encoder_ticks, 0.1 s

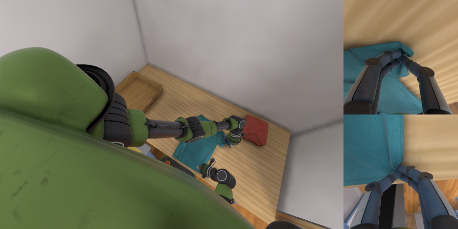R joints -11 -38 120 40 -77 93, 209 -128 19, 0 0 -100, -1 -100 0, 0, tips 0 -8 146, 12 3 147, -12 5 147. L joints -39 39 34 41 -80 75, 483 -194 18, 0 0 -100, -69 -73 0, 0, tips 0 5 146, 12 -8 147, -12 -7 147. Torso joints 706. Base. Camera 84 33 892, 38 25 -89, 55 -84 0
1928,1614,3410,2507,1176,3105,0,0,-8,146,12,3,147,-12,5,147,1608,2488,2436,2513,1140,2904,0,0,5,146,12,-8,147,-12,-7,147,706,0,0,2048

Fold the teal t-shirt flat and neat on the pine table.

1928,1614,3409,2507,1176,3105,0,0,16,132,12,-16,137,-12,-13,137,1610,2485,2439,2512,1138,2905,0,0,-20,131,12,12,137,-12,11,137,706,0,0,2048
